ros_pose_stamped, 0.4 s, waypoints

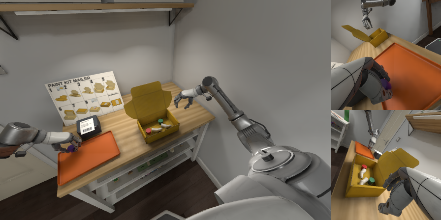R 632 -398 932, 13 21 -97, 50 83 24, 44, tips 14 21 134, 25 81 136, 7 81 135, -11 81 131. L 661 288 845, 0 1 -100, -5 100 1, 25, tips 15 -29 134, 25 -67 135, 6 -74 136, -11 -66 132. Base. Camera 132 -36 1459, 66 -32 -68, -43 -90 0
right_pose: {position: {x: 0.6318, y: -0.3979, z: 0.9316}, orientation: {x: 0.267, y: 0.956, z: 0.117, w: 0.034}}
right_gripper: {position: 0.0437}
right_thumb: {thumb_x: 0.0137, thumb_y: 0.0209, thumb_z: 0.1341}
right_index: {index_x: 0.0247, index_y: 0.0809, index_z: 0.1355}
right_middle: {middle_x: 0.0065, middle_y: 0.0807, middle_z: 0.1348}
right_ring: {ring_x: -0.0110, ring_y: 0.0812, ring_z: 0.1311}
left_pose: {position: {x: 0.6606, y: 0.2883, z: 0.8453}, orientation: {x: 0.026, y: -1.000, z: -0.004, w: 0.002}}
left_gripper: {position: 0.0247}
left_thumb: {thumb_x: 0.0151, thumb_y: -0.0293, thumb_z: 0.1337}
left_index: {index_x: 0.0246, index_y: -0.0667, index_z: 0.1346}
left_middle: {middle_x: 0.0065, middle_y: -0.0737, middle_z: 0.1355}
left_ring: {ring_x: -0.0109, ring_y: -0.0662, ring_z: 0.1318}
base: {forward: 0.0000, left: 0.0000, turn_left: 0.000}

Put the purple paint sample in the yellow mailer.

right_pose: {position: {x: 0.6309, y: -0.3979, z: 0.9322}, orientation: {x: 0.267, y: 0.956, z: 0.118, w: 0.034}}
right_thumb: {thumb_x: 0.0143, thumb_y: 0.0209, thumb_z: 0.1342}
right_ring: {ring_x: -0.0110, ring_y: 0.0813, ring_z: 0.1310}
left_pose: {position: {x: 0.6430, y: 0.1983, z: 0.9078}, orientation: {x: 0.025, y: -1.000, z: -0.004, w: 0.003}}
left_gripper: {position: 0.0094}
left_thumb: {thumb_x: 0.0151, thumb_y: -0.0464, thumb_z: 0.1289}
left_index: {index_x: 0.0236, index_y: -0.0597, index_z: 0.1326}
left_middle: {middle_x: 0.0065, middle_y: -0.0657, middle_z: 0.1325}
left_ring: {ring_x: -0.0109, ring_y: -0.0661, ring_z: 0.1318}
base: {forward: -0.0001, left: 0.0000, turn_left: 0.000}
